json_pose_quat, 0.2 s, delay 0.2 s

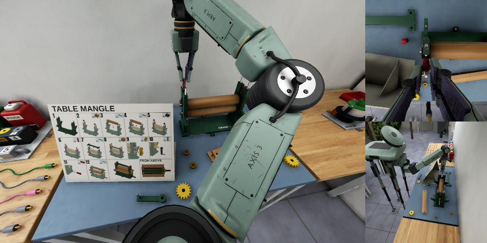R 715 -109 304, 0 -1 -100, 0 -100 1, 13. Base. Camera 237 -15 514, 72 -13 -68, -18 -98 0
{"arm": {"position": [0.715, -0.109, 0.304], "rotation": [0.004, 1.000, 0.000, 0.001], "gripper": 0.013}, "base": [0.000, 0.000, 0.000]}

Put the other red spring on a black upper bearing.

{"arm": {"position": [0.714, -0.110, 0.291], "rotation": [0.005, 1.000, 0.000, 0.006], "gripper": 0.009}}
